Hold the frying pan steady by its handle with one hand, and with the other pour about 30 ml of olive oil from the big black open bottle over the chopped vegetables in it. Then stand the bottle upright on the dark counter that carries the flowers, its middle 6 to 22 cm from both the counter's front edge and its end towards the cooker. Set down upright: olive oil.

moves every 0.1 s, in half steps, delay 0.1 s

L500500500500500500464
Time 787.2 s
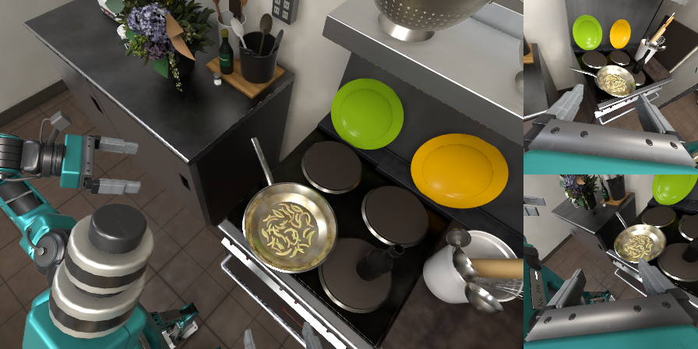C559 R513646258482556581598514512094e541675174 L441639335586548519527491404094e346665344

R513502504500502500500 L507504510504504501500
R531506512500506500500 L517508526510508504500
R556512524500512497500 L529514544515514507500
R577518534501516496500 L540518562522520509500
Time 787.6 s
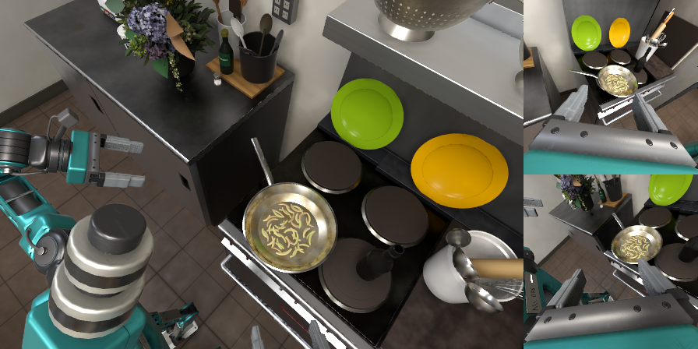C559 R518647260485556582599514508094e541675174 L443640339586549518523497403074e346665344

R587524538501520496500 L547526569525522509500
R587534538500522497500 L550532569527522510500
R581544538501522496500 L551538565527524510500
R574552540500522494500 L554546562527524510500
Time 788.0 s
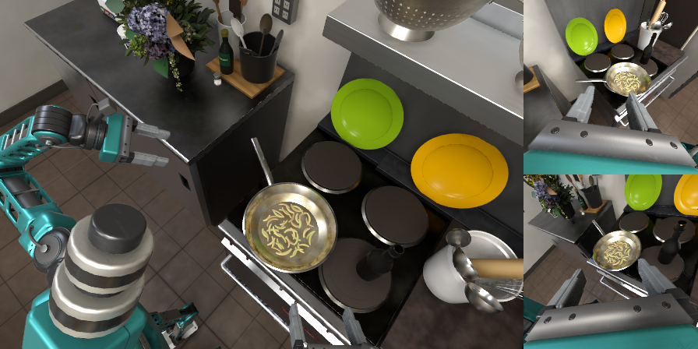C559 R536653268499556583599511494094e541678175 L453646353584552513505516401058e348663347

R567560538500522494500 L554552556527522510500
R562566538501524496500 L551556548528522509500
R557572536501526496500 L547558538528524509500
R553574535501526496500 L545562529527524510500
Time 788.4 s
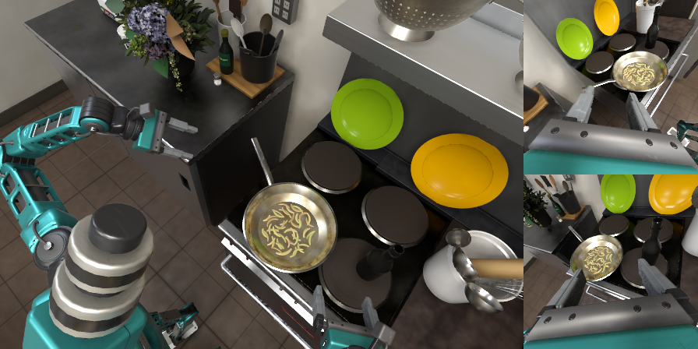C559 R551667277515555582597508477094e539684175 L465658365582556509486536408058e354660353

R549578533502526493500 L545564526527524510500
R545582529502528493500 L545562526527522510500
R545584526502530493500 L542558526527522510500
R545584523500532494500 L541556528527524510500
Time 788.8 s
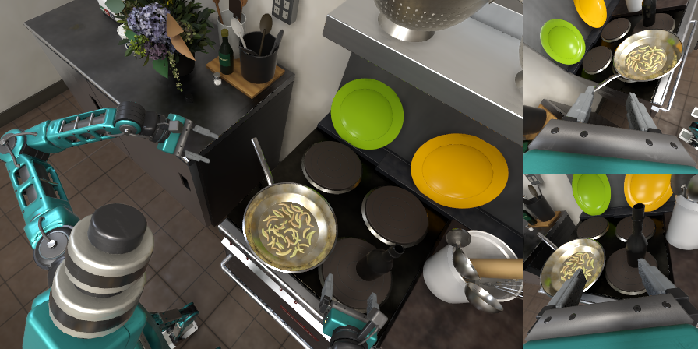C559 R562685283534553578591504458094e537691177 L475672371579561506466551421058e361660358

R549578525501532496500 L540554533527524510500
R556570529503530494500 L542552538527522510500
R553558526500524494500 L543550542527522510500
R542544521500518497500e497518520 L544548546527524510500e553500524
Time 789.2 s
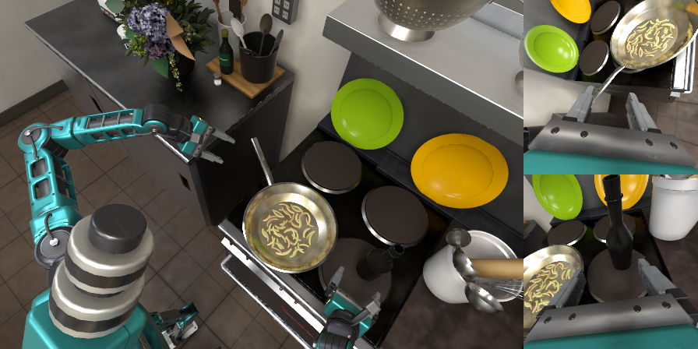C559 R573701289552551568579501439094e534702184 L484684378575566505449562440058e370661364

R527524513500512497500e491522525 L544548546527524510500
R511508506 L546546548527522510500
L546548548527522510500
L546546548527524510500
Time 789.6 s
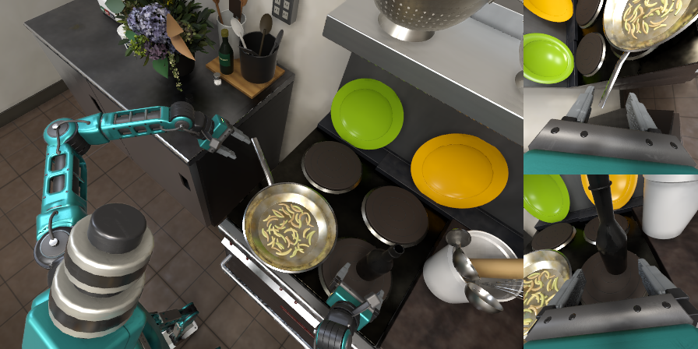C559 R578706292558550564575500433094e532707190 L494695389570571506435567464058e383662369

L537542542525520509500
L528532532520514506500
L518518519511508503500
L507506507
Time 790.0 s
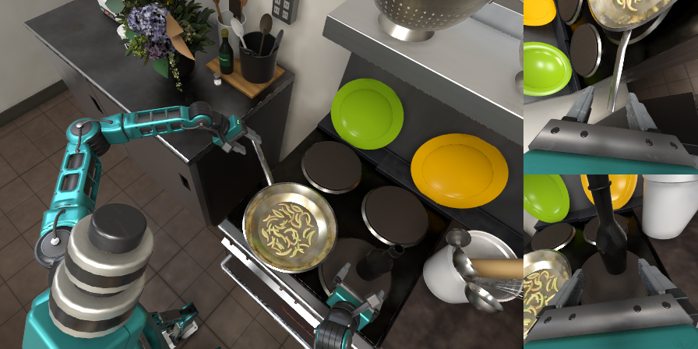C559 R578706292558550564575500433094e532707190 L502703397567574508427567485058e394664372

hold
L499498499500500500500
L500498500500500500497
R507504504 L506506500
R517512514 L511516500
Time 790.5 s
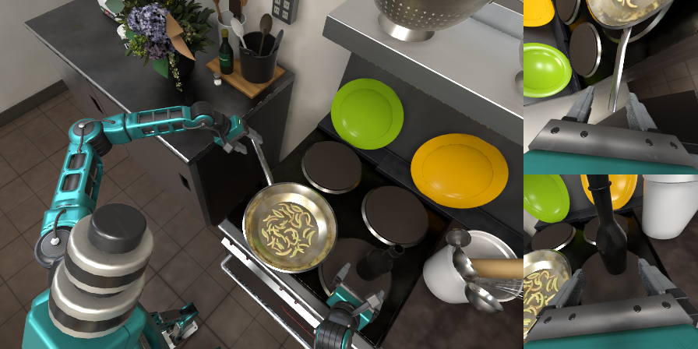C559 R578706292558550564575500433094e532707190 L502703397566574509427567486058e396664372

R528522526 L518528502
R538532536 L525538506
R540534539 L530546505
R536532537 L531546503
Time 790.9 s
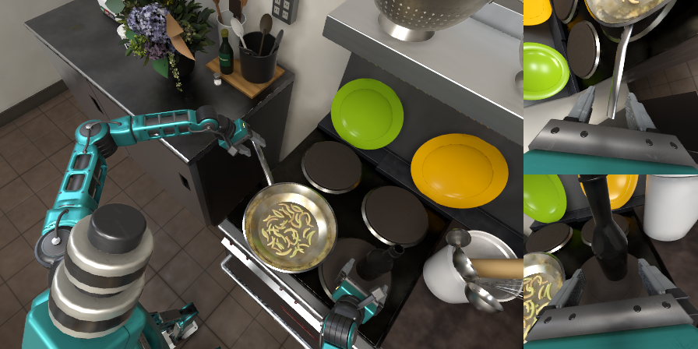C559 R584710297558550564575500433094e533708195 L506709398566574508427567485055e400666372

R532528536 L527538502
R530526535500500500486 L520528503500498500460
R528522529 L510518502500498500460
R519518523 L503508500500500500460
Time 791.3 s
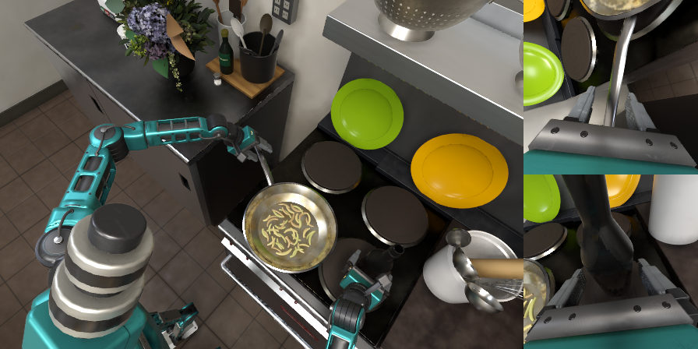C559 R591717305558550564575500433094e533709204 L512717399566574509427567485055e406670372

R511510514 L500500500500500500460
L500498500500500500460
hold
R499500499500500500460
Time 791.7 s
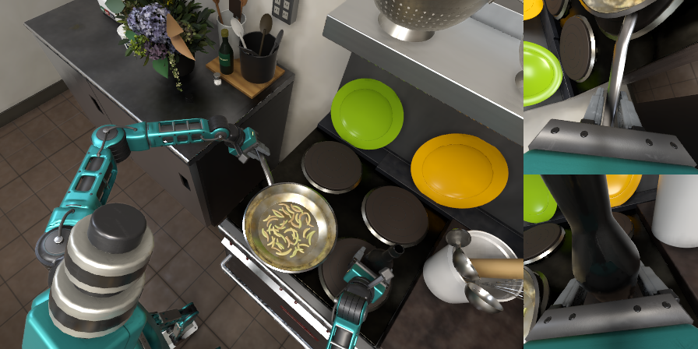C559 R595719308558550564575500433080e533709208 L513718399566574509427567485024e406670372

R500502500500500500460
R500500500500500500460
R500500500
R500500500500500500460
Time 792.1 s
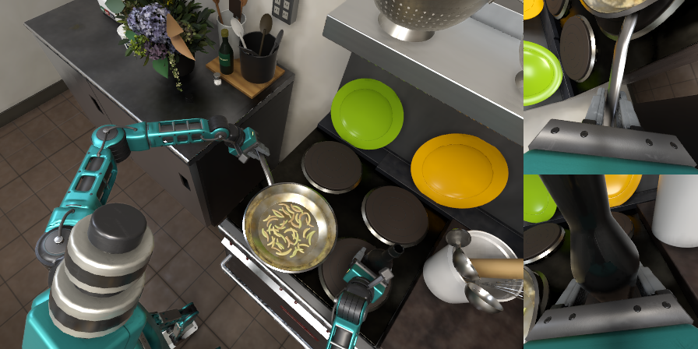C559 R594719308558550564575500433072e533709207 L513718399566574509427567485024e406670372

R501500499500500500490
R500500500500500500490
R499500499500500500490
hold
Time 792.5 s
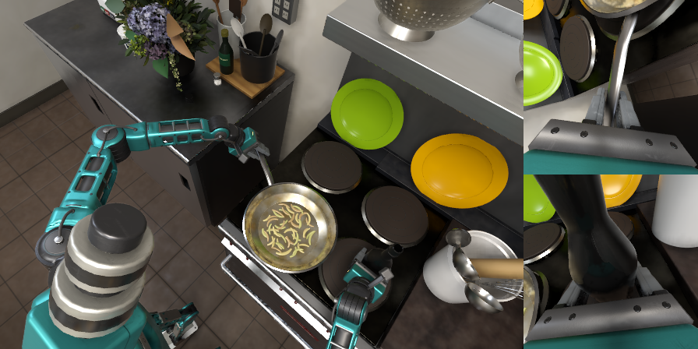C559 R595719308558550564575500433072e533709207 L513718399566574509427567485024e406670372

hold
hold
hold
R499478501499500499500
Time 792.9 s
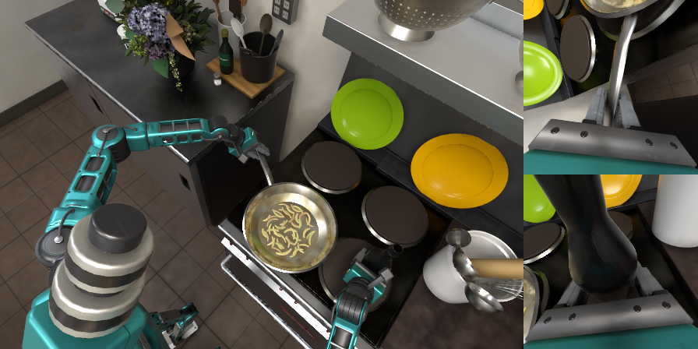C559 R594719308558550564575500434072e533709207 L513718399566574509427567485024e406670372

R494456503496498496500
R486432505492494489500
R473424507485490484500
R464440509479488481500
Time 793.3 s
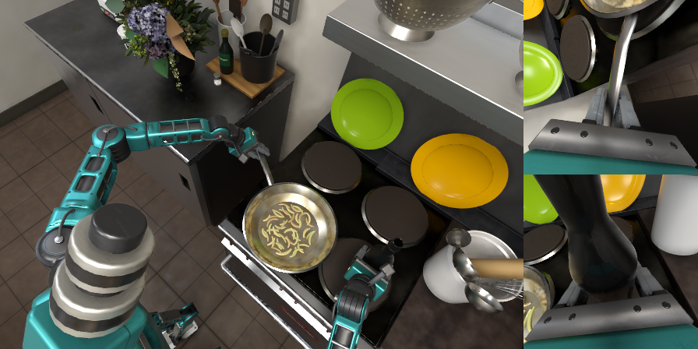C559 R593711309558551564576494435072e535706208 L513718399566574509427567485024e406670372

R459466512478486480500
R456482512478484480500
R456490512476484478500
R456492512476486478500
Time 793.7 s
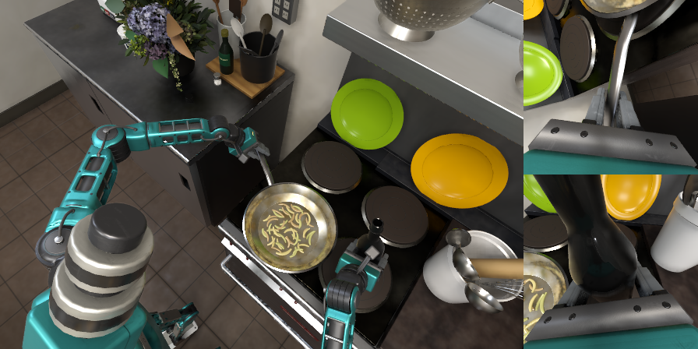C559 R584703311559552561580472446072e538701210 L513718399566574509427567485024e406670372

R459494512476488478500
R463496511478488477500
R466496508478488477500
R473496507478490477500e514472512
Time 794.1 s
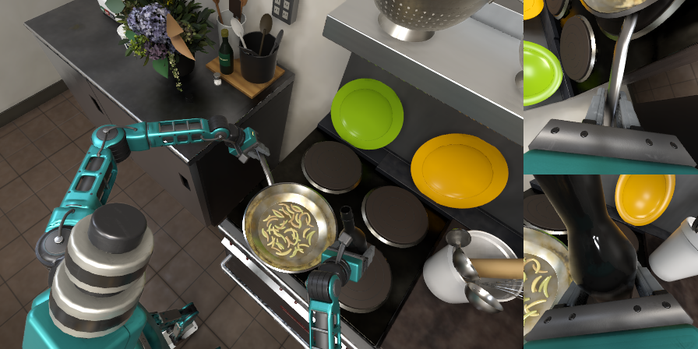C559 R575702314563553557577450461072e540699213 L513718399566574509427567485024e406670372

R480498505476492476500e525450509
R487500501476496476500e528436509
R490502498476496476500e527428508
R499502496478498474500e522426512
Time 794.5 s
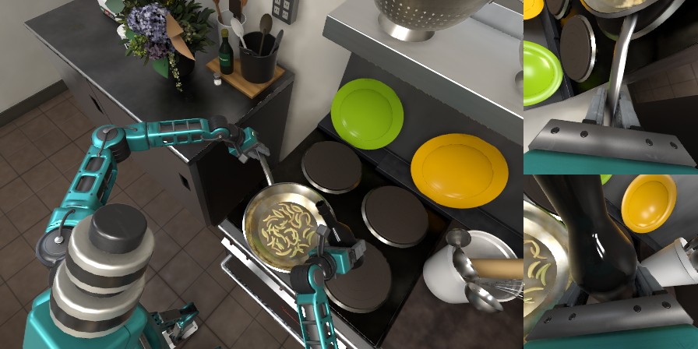C559 R570701315569550552568431476072e544690216 L513718399566574509427567485024e406670372

R503504494478500474500e518424516
R506504494478500474500e512426521
R506502494479500476500e507434524
R506502494483500480500e502450520
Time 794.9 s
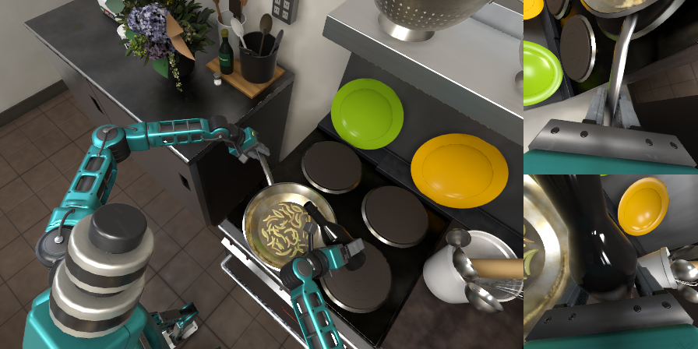C559 R571702314578543544552415490072e548673219 L513718399566574509427567484024e406670372

R504500496488500484500e498466521
R500500497493500493500
hold
R499498499500500500500
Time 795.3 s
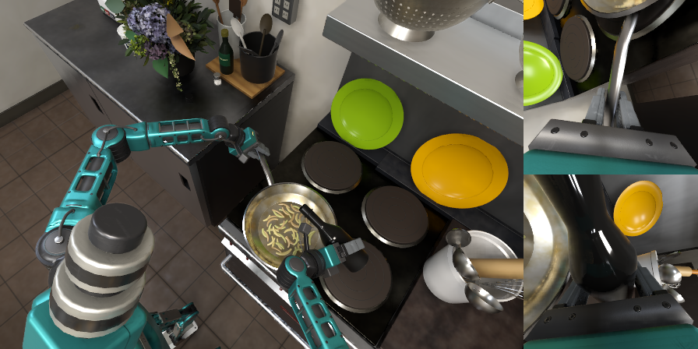C559 R572703313583538540542409499072e548665223 L513718399566574509427567484024e406670372

hold
R500500500499500499500
R500502494494500494500e500486503
R499506487492500489500e500468508
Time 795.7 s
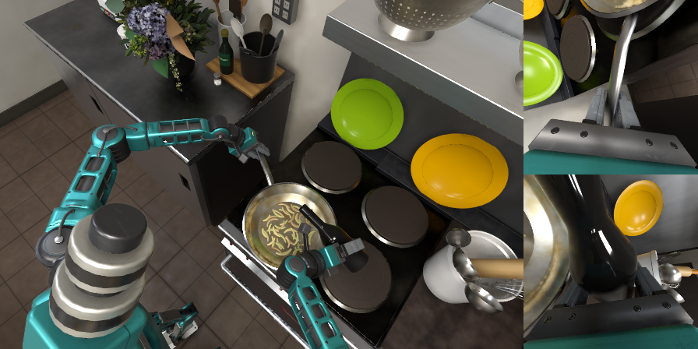C559 R572703313583538540542409500072e548666223 L513718399566574509427567484024e406670372

R498510477486500480500e497454517 Le500504500
R501514469479500476500e492452524
R503510472479500476500e488454531
R502510476481500477500e487462532 Le501492501
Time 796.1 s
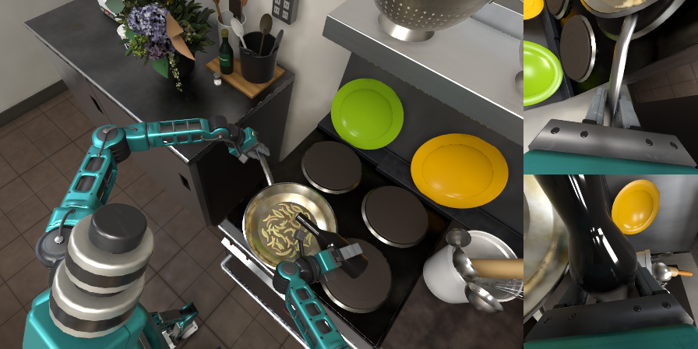C559 R572705308588530536529405510072e547657226 L513718399566574509427567484024e406671372

R500506483483502480500e487478532
R500504492488502484500e488486528
R500502497489500486500
R500502500490500487500e490496524
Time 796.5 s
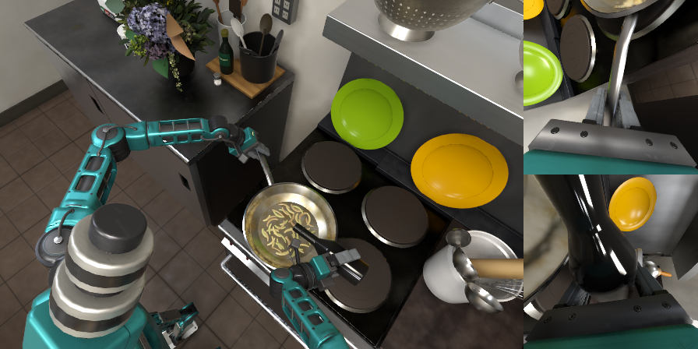C559 R572707305592521533514403522072e545651233 L513718399566574509427567484024e406670372

hold
R500498500499500499500
hold
hold
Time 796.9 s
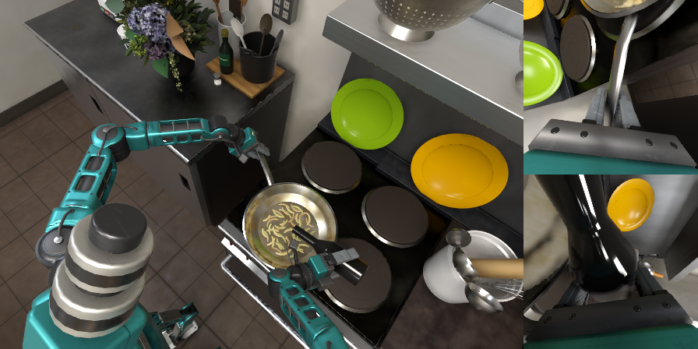C559 R572707305593517532508404527072e543650236 L513718399566574509427567484024e406670372

R499500499500500500500
hold
hold
R499498501
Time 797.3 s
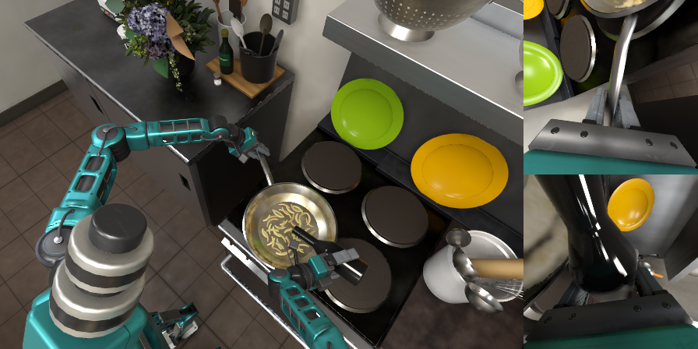C559 R572707305593517532508404527072e543650236 L513718399566574509427567484024e406670372

hold
R500498500
R500498500499500499500
hold
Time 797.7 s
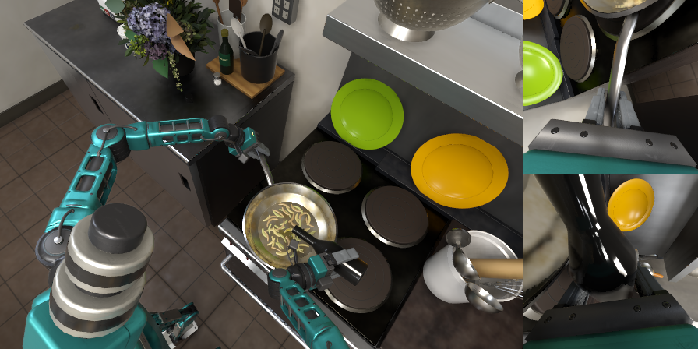C559 R572707305593517532508404527072e543650236 L513718399566574509427567484024e406670372

hold
hold
hold
hold
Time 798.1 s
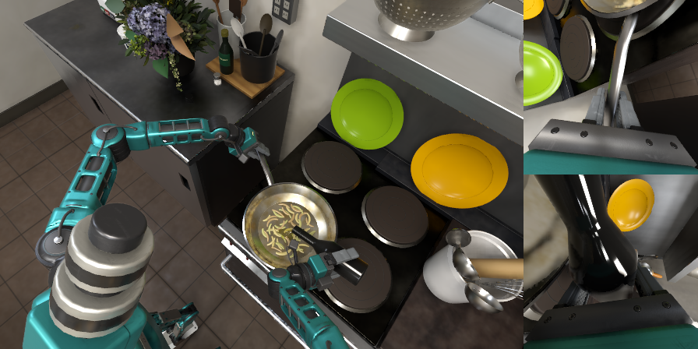C559 R572707305593516532507404528072e543650236 L513718399566574509427567484024e406670372

hold
hold
hold
hold
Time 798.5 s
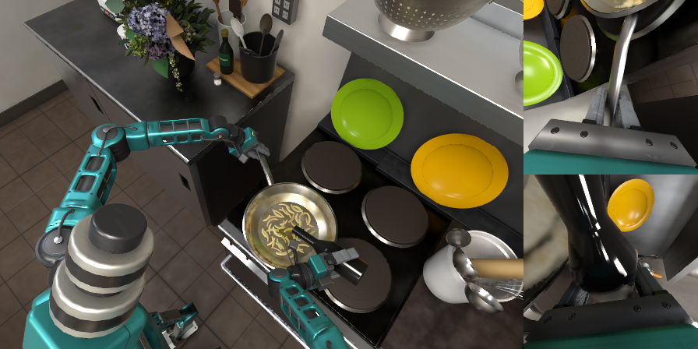C559 R572707305593516532507404528072e543650236 L513718399566574509427567484024e406670372

hold
hold
R499498499499500499500
hold
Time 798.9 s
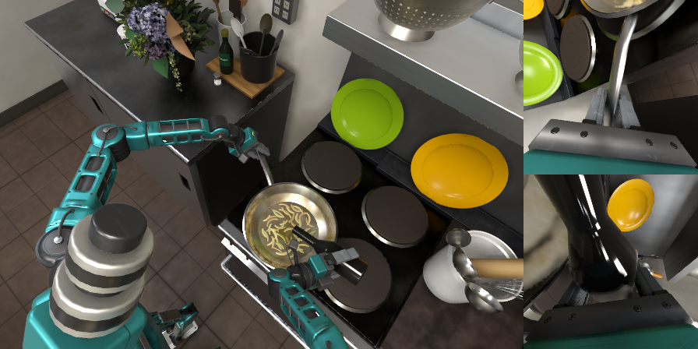C559 R572707305593516532507404528072e543650236 L513718399566574509427567484024e406670372

R500498500
hold
hold
hold
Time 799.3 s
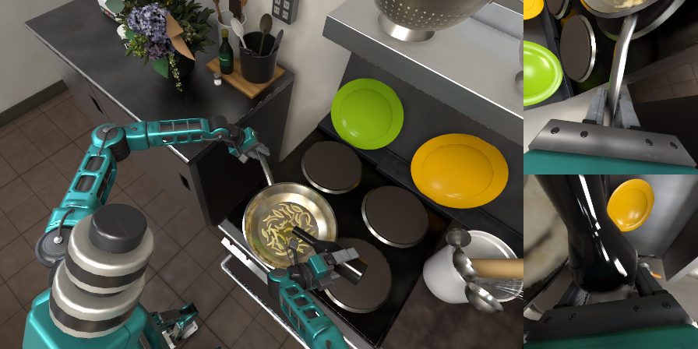C559 R572707305594516532506404529072e543650237 L513718399566574509427567484024e406670372

hold
hold
hold
R500498500
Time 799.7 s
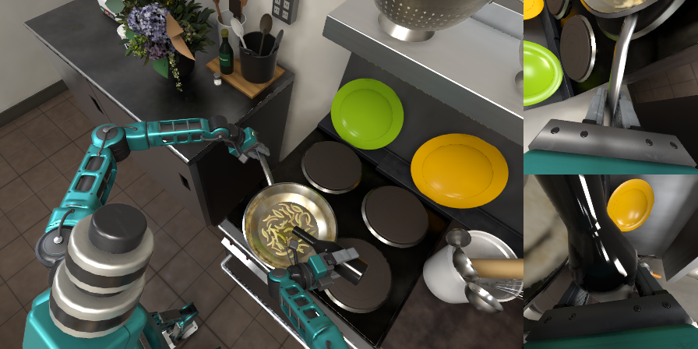C559 R572707305594516532506404528072e543650236 L513718399566574509427567484024e406670372

hold
hold
R499498499499500499500
hold
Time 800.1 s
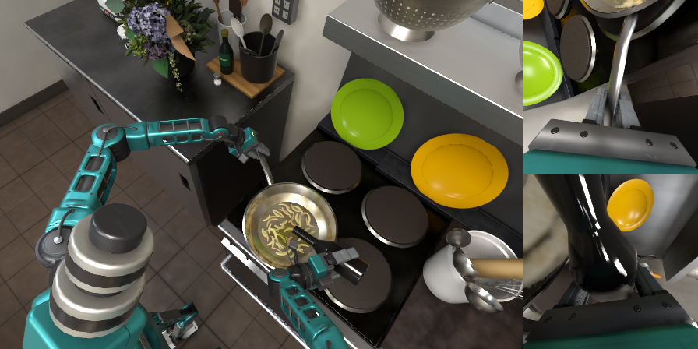C559 R572707305594516532507404529072e543650236 L513718399566574509427567484024e406670372

hold
R500498500503500503500
R497500503511500512500
R496500504519500523500
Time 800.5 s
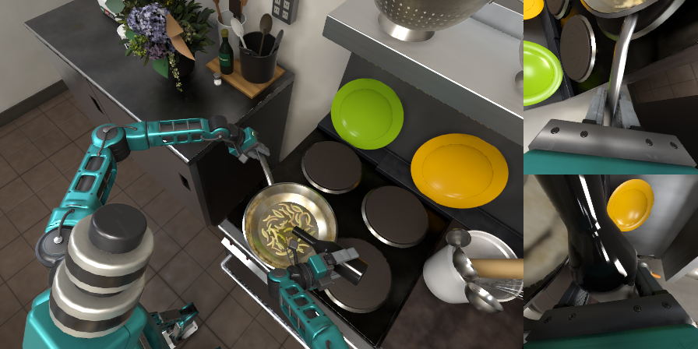C559 R572707305594516532507404529072e543650236 L513718399566574509427567484024e406670372

R493498504522500529500
R493494504524500527500
R493494504518500522500
R493494504512500516500
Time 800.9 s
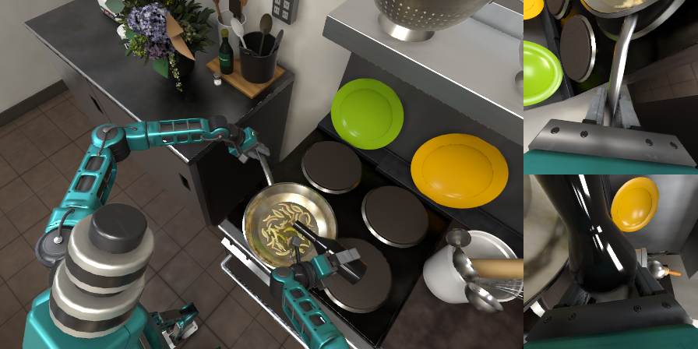C559 R571706306589528535525404513072e545650230 L513718399566574509427567484024e406670372

hold
R500498500503500503500
hold
hold
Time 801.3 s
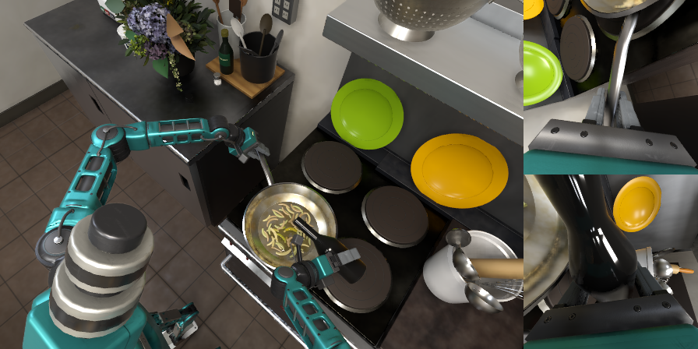C559 R570706306587532537532406508072e546650228 L513718399566574509427567484024e406670372

hold
hold
hold
hold
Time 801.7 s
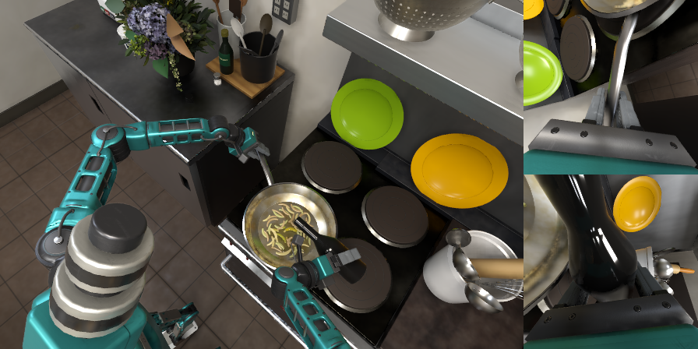C559 R570706306587533537532406507072e546650228 L513718399566574509427567484024e406670372

hold
hold
hold
hold
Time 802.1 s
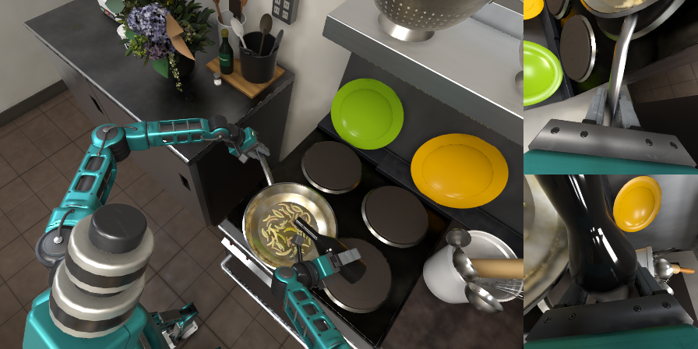C559 R570706306587533537532406508072e546650228 L513718399566574509427567484024e406670372

hold
hold
R491496508503496506500 L500500500501500501533
R480494517505492514500
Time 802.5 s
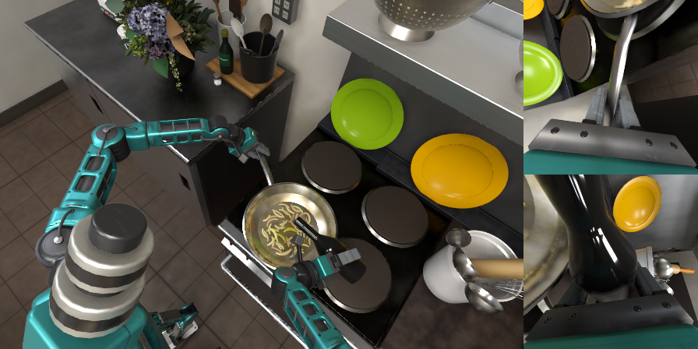C559 R570706306587533537532406508072e546650228 L513718399566574509427567484024e406670372

R470492523505488523500
R461492532507484530500e500482486
R458490535509484533500
R458488535509484533500 L496498499
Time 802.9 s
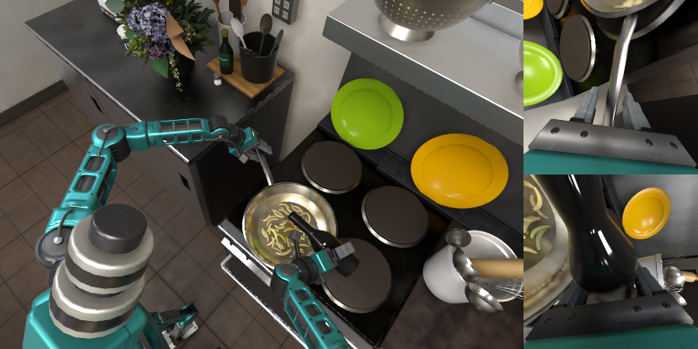C559 R564705312577544546546412507072e546647226 L513718399566574509427567485049e407670372

R458488535508484531500 L486482497499500499500
R457488533509484530500 L470464495496498499500
R456488535509484530500 L456444486489492500500
R453490534509482533500e500496494 L451428475483488500500
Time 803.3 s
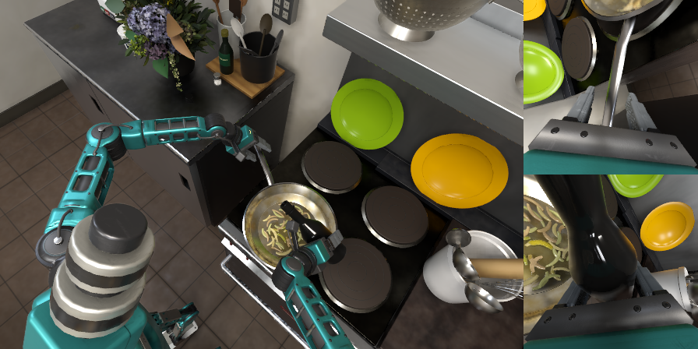C559 R555702319559557557565425508072e547646223 L509714398566574509427567483057e403668372

R451490536509482533500 L460430467477484500500
R450488537509484533500 L474438461472480499500
R450490540508484531500 L487446457472478499500
R445492541508482531500 L492450457472478499500
